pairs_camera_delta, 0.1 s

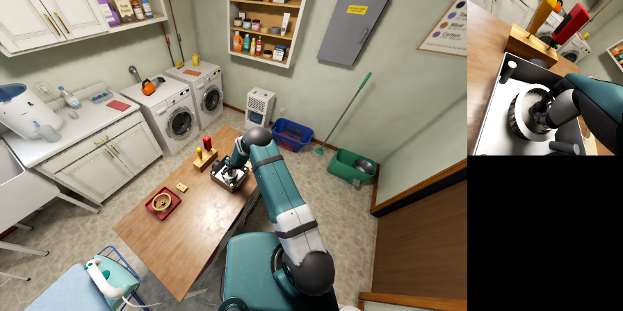R -27 106 1047, 5 68 73, -36 -67 64, 12, tips 15 27 124, 16 65 125, 6 44 67. Base. Camera 955, 0 -63 -78

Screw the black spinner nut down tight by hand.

position x=+1 y=+1 z=+1 rotation rx=-2.5 ry=+3.2 rz=+24.5 grip=-12 thumb thumb_x=+2 thumb_y=+10 thumb_z=-2 index index_x=+1 index_y=-10 index_z=-2 middle middle_x=+0 middle_y=+0 middle_z=-3 | base forward=+0 left=+0 turn_left=+0.0
